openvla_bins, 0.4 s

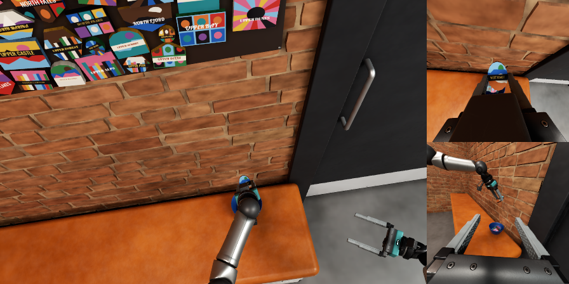R 474 290 1121, -89 -30 35, 42 -83 36, 80. L 124 166 1282, 5 -20 98, 93 -34 -12, 44. Camera 2045, -11 -47 -88

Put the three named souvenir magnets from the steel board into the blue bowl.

128 128 128 128 128 128 255 130 138 151 128 128 128 108
